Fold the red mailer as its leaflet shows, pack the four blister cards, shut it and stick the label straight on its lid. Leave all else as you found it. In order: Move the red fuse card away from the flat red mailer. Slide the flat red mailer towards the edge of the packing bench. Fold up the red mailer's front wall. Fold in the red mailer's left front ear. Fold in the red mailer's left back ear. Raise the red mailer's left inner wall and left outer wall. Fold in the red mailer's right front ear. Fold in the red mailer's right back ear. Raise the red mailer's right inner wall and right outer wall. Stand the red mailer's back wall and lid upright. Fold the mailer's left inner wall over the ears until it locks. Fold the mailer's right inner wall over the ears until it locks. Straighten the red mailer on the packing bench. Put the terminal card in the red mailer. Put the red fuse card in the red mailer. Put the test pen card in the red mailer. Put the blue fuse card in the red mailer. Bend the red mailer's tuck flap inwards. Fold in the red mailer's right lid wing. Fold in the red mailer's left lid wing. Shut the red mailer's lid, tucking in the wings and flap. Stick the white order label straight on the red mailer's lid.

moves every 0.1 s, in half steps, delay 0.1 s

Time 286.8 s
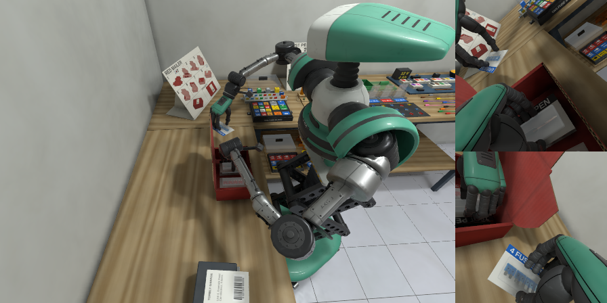C544 R490652452500600500425500433035t515517625i522567625m504567625r488564622l472563609e569595526 L502669403500600500507500400035t515483624i521433626m504432624r488433622l472437609e538626303

hold
hold
L502500501
Lt500491499i500506499
Lt500497500i500502500m500501500r500501500
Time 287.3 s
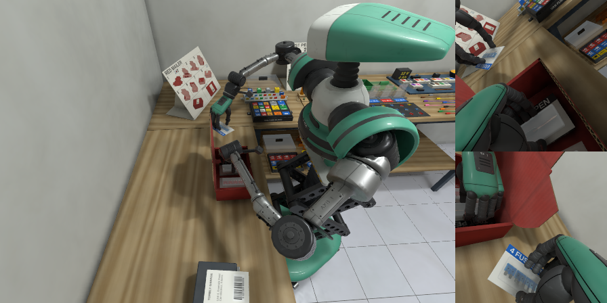C544 R490652452500600500425500433035t515517625i522567625m504567625r488564622l472563609e569595526 L503670403500600500507500400035t516483624i521433626m504432624r488433622l472437609e538626303

Lt500501500i500499500m500499500r500499500
Lt500501500i500499500m500498500r500498500l500498500
Lt500502500i500498500m500498500r500497500l500497500
Lt500502500i500498500m500497500r500497500l500496500
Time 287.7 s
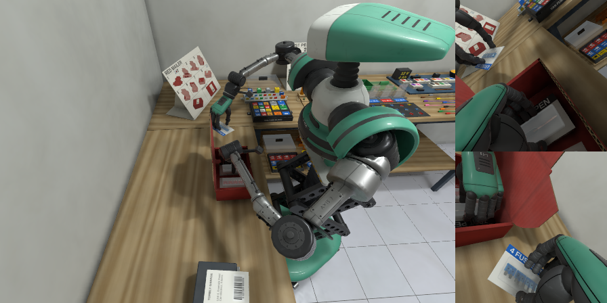C544 R490652452500600500425500433035t515517625i522567625m504567625r488564622l472563609e569595526 L503670403500600500507500400039t516485624i521431626m504430625r488431622l472435609e538626303

Lt500505499i500493499m500493500r500493500l500493500
Lt500509500i500486500m500487501r500487500l499483500
Lt500509500i500485500m500486501r500486500l500482501
Lt500505500r500489500l501487500
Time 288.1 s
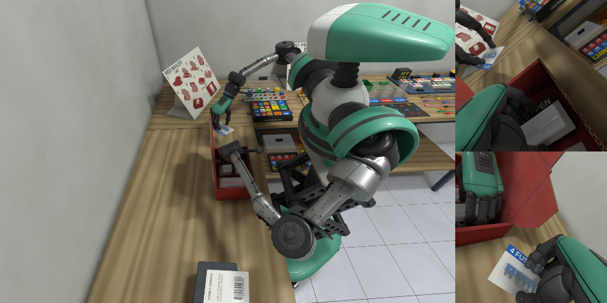C544 R490652452500600500425500433035t515517625i522567625m504567625r488564622l472563609e569595526 L503670403500600500507500400060t516493624i521418626m504418625r488419622l471419610e538626303

Lt499500500
Ll501497500
Ll500498500
Ll500498500
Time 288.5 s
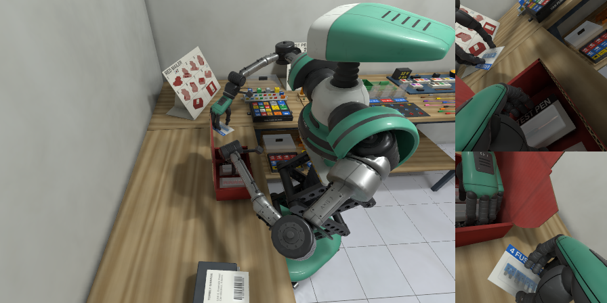C544 R490652452500600500425500433035t515517625i522567625m504567625r488564622l472563609e569595526 L503670403500600500507500400064t515493624i521414626m504414626r488413622l473412609e538626303

hold
Rt502514498i499493499r499499499
hold
R505498496500498500500 L501492498
R526498481500486500500 L503452499
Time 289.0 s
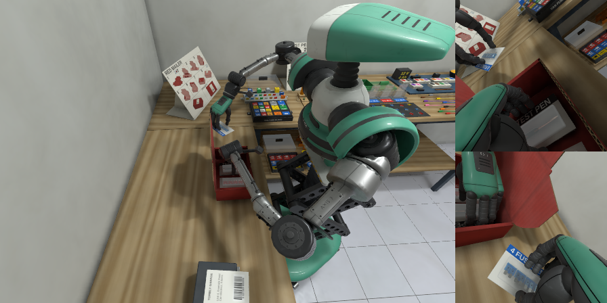C544 R491652452500600500426500433035t516517625i521567626m504567625r487563621l472563609e569595526 L503669403500600500507500400064t515493624i521414626m504414626r488413622l473411609e538626303

R549498462502474501500 L508414495
R552498447502470501500t500513498i499492498r500501501 L513414468500498500500
R544498438500470500500 L519436436500494500500e528462444
R530498429498470499500 L522462412501492498500e554464425
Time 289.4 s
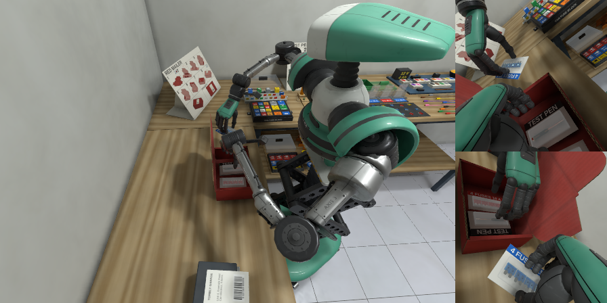C544 R501652442499600500441500419035t516517625i520567626m504567625r487564622l472563609e568597526 L505653396499600500509500400064t515493624i521414626m504414626r488413622l473411609e539619296

R521498424501468498500t499513498i500492498r500499500 L523480399501490498500
R514500421501468498500e436572467 L524488393500490500500
R509500421500470500500e434566459 L525490391498490499500
R507500420499470502500 L525490391499490497500
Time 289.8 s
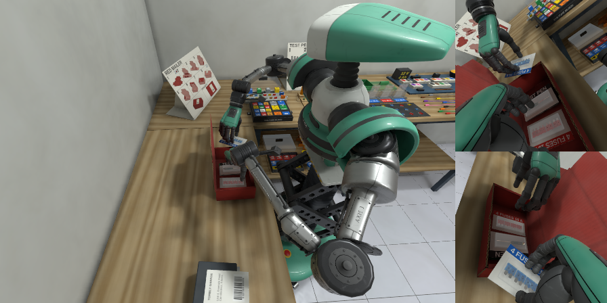C544 R504652425500600501462501407035t516517625i520567626m504567625r487564622l472562609e555613519 L511649373499600501517501401064t515493624i521414626m504414626r488413622l473411609e558610280

R505500420500470500500 L525492391499490497500
R500500420500470500500 L523490392500490500500
R500502420498470499500 L523490392500490500500
R500502417498470499500 L524490393498490499500
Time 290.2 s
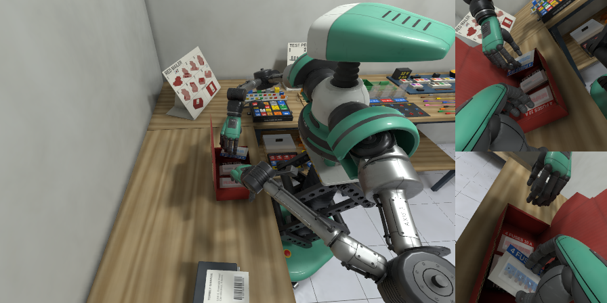C544 R505653407501600501485501401035t515517625i520567626m504567625r487563622l472563609e540624505 L516647350499600501524501403064t515493624i521414626m504414626r488413622l473411609e582595271

R500500417499470502500 L525490395498490499500
R501500423499476502500 L522490408499492497500
R499500433499484502500 L517492423499494497500e559464508
R498500450500488500500 L512494444498496499500
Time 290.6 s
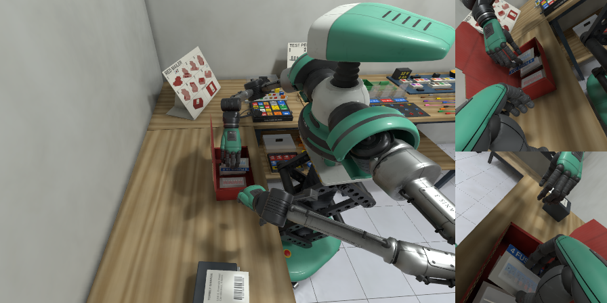C544 R504653390500600500503500400035t515517625i520567626m504567625r487563622l472563609e529628489 L521645330500600501530501405064t515493624i521414626m504414626r488413622l473411609e599582272

R499500464500492500500 L508496460500496500500
R500500481 L507498478
hold
Rt499513498m501495499
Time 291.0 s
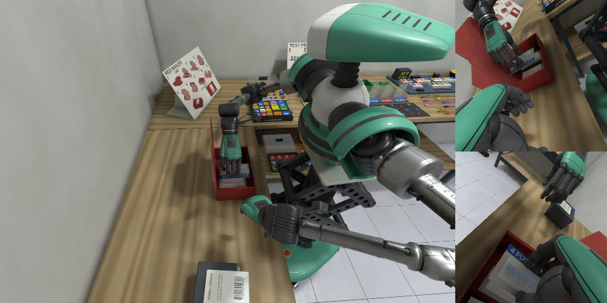C544 R504653385500600501507501400035t515517625i520567626m504567625r487563622l472563609e527629484 L522645325500600501532501405064t515493624i521414626m504414626r488413622l473411609e603580273

hold
R500506500
R500534500500498500500
R501564503
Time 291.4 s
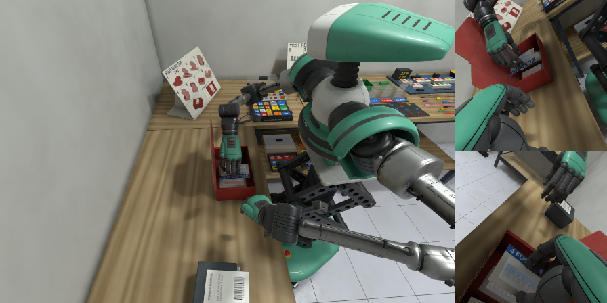C544 R504657385500600501507501400035t515517625i520567626m504567626r487563622l472563609e528630484 L522645325500600501532501405064t515493624i521414626m504414626r488413622l473411609e603580273

R500568504
R499558502
R500544500
R500530500
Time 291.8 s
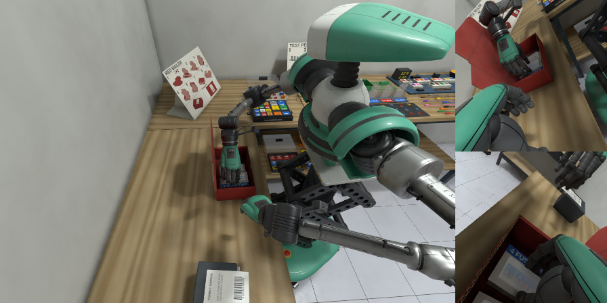C544 R504670386500600501508501400035t515517625i520567626m504567626r487563622l472563609e531634485 L522645325500600501532501405064t515493624i521414626m504414626r488413622l473411609e603580273

R500516500
hold
hold
Rt500507499i500496499m500498499
Rt501500500i500500501m500499500
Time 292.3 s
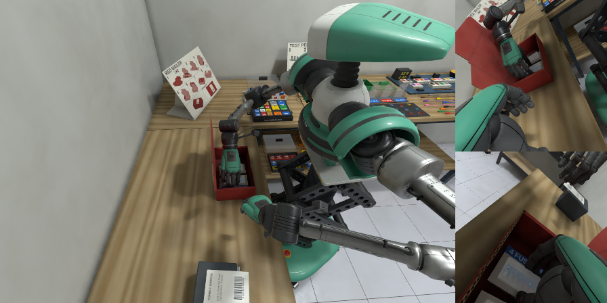C544 R504671386500600500508500400035t515517625i520567626m504567626r487563622l472563609e532635485 L522645325500600501532501405064t515493624i521414626m504414626r488413622l473411609e603580273

Rt500499500i500501500m500501500r500501500l500501500
Rt500499500i500502500m500502500r500502500l500502500
Rt500499500i500502499m500503500r500504500l500503500
Rt500498500i500503500m500503500r500505500l500504500
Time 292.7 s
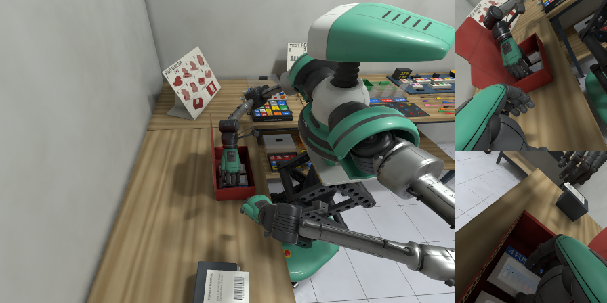C544 R504671386500600500508500400039t515515625i520569626m504569626r487564621l472564609e532635485 L522645325500600501532501405064t515493624i521414626m504414626r488413622l473411609e603580273

Rt500494500i500511500m500511500r500511501l500511500
Rt500490500i500515500m500515500r500518500l498521500
Ri500514499m500514499r501515501l499520500
Rt500496500m500511499r500512500l501513499
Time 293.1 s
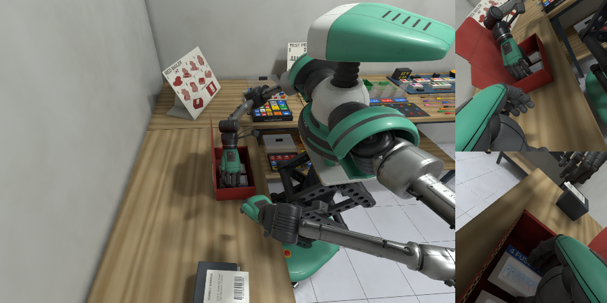C544 R504672386500600501508501400062t515506625i521583626m504583626r487581622l470585610e532635485 L522645325500600501532501405064t515493624i521414626m504414626r488413622l473411609e603580273

Rt500501500m500504500r500506500
Rm500501500
hold
hold
R503454502
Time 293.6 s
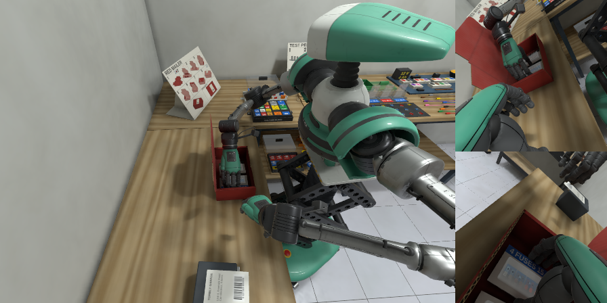C544 R504672386500600501508501400065t515507625i521586625m504587625r487587622l472589609e532635485 L522645325500600501532501405064t515493624i521414626m504414626r488413622l473411609e603580273

R507412507
R510408532500502500500
R511430561500506500500
R511456585500508500500
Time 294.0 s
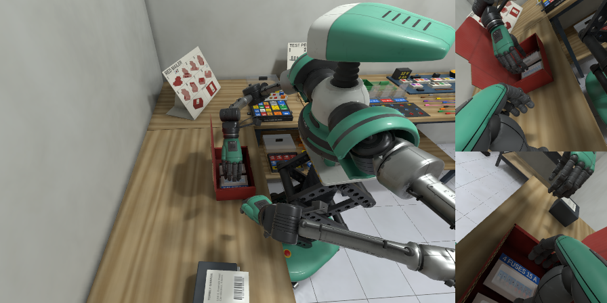C544 R506656390500600500506500400065t515507625i521586625m504587625r487587622l472589609e531629491 L522645325500600501532501405064t515493624i521414626m504414626r488413622l473411609e603580273

R510478601501510498500e553464589
R511488608501510498500
R511490608501510498500
R512490606501512498500
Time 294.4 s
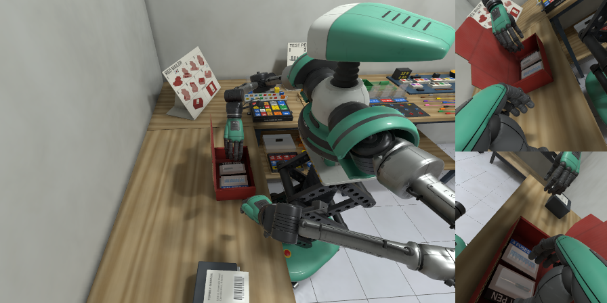C544 R508650412500600500499500400065t515507625i521586625m504587625r487587622l472589609e545620511 L522645325500600501532501405064t515493624i521414626m504414626r488413622l473411609e603580273

R512490606500512500500
R513490607500510500500
R513490607501510498500
R511490608503510499500
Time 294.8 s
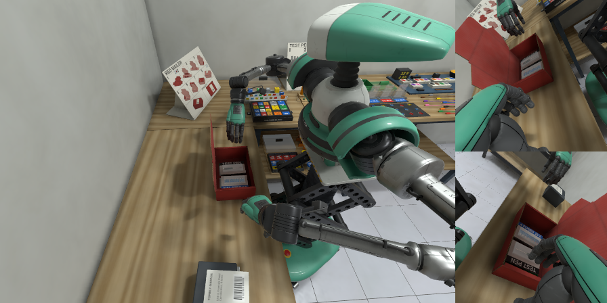C544 R511648435500600499490499400065t515507625i521586625m504587625r487587622l472589609e566599525 L522645325500600501532501405064t515493624i521414626m504414626r488413622l473411609e603580273

R508488604503510499500
R507490591501510498500e574400499
R507492575501508498500e556436493
R506494558501506498500
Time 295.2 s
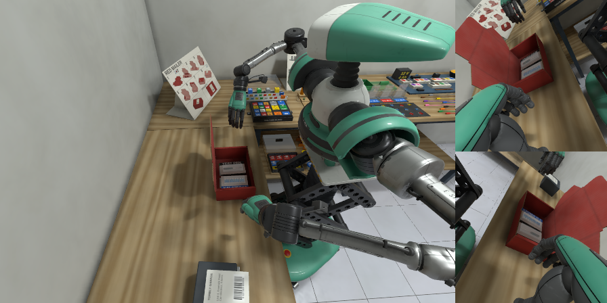C544 R513646456500600500483500401065t515507625i521586625m504587625r487587622l472589609e582577526 L522645325500600501532501405064t515493624i521414626m504414626r488413622l473411609e603580273

R504496543
R502498523500502500500
hold
hold
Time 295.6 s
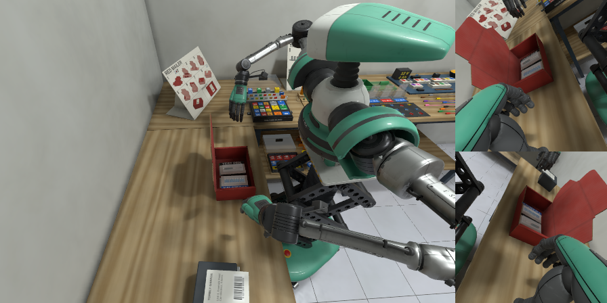C544 R514645464500600500480500402065t515507625i521586625m504587625r487587622l472589609e586573525 L522645325500600501532501405064t515493624i521414626m504414626r488413622l473411609e603580273

hold
R500494500 L500494500
R502480501e504494505 L500478500499500502500e500476500
R503462499e505482508 L502462501e501456498
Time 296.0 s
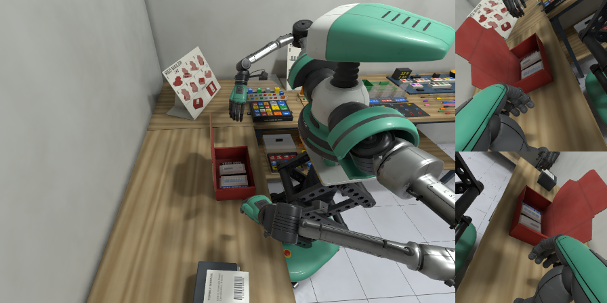C544 R514644464500600500480500402065t515507625i521586625m504587625r487587622l472589609e586573525 L522644325500600501532501405064t515493624i521414626m504414626r488413622l473411609e603578273

R502452501502500501500e503472507 L503452499e499448497
R503456499e501470506 L503456499e497454498
R500462500e500470504 L500462500e497460498
R498476499e496480502 L497476501e495472497
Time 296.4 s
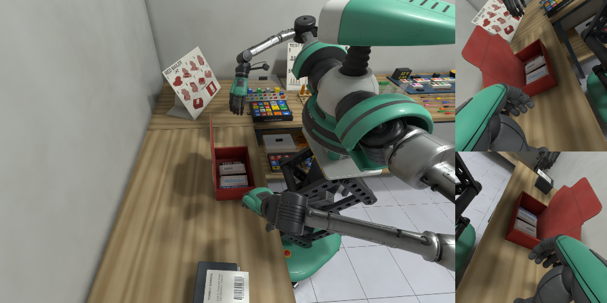C544 R514633464499600500480500402065t515507625i521586625m504587625r487587622l472589609e587566526 L523634325499600500532501405064t515493624i521414626m504414626r488413622l473411609e603568272

Re496492502 L497492501501500498500e494486501
R498502499
hold
R500496500500500500500 L498496499
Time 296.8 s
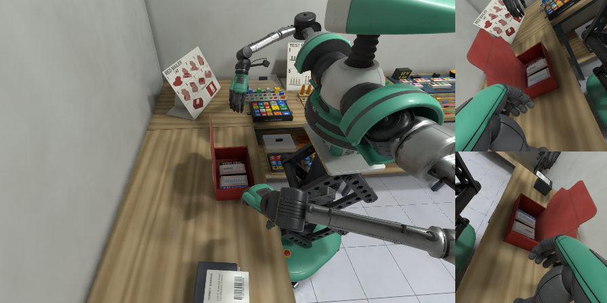C544 R514632463500600501480500402065t515507625i521586625m504587625r487587622l472589609e586566527 L522632325500600501532501405064t515493624i521414626m504414626r488413622l473411609e603566272

hold
B498500500
B489500501
B475499502
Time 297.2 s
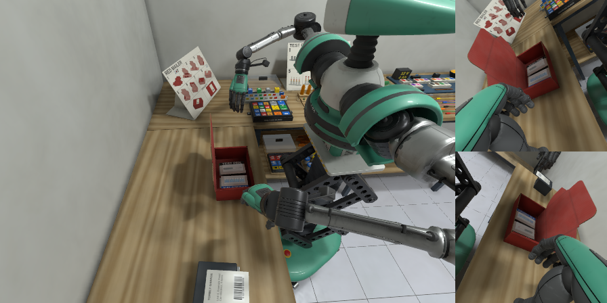C544 R514632463500600501480501402065t515507625i521586625m504587625r487587622l472589609e588566527 L522632325500600501532501405064t515493624i521414626m504414626r488413622l473411609e604566272

L509496501 B461499503
B450499503
L513494501499500502500 B444498503
R504496500 B443498504
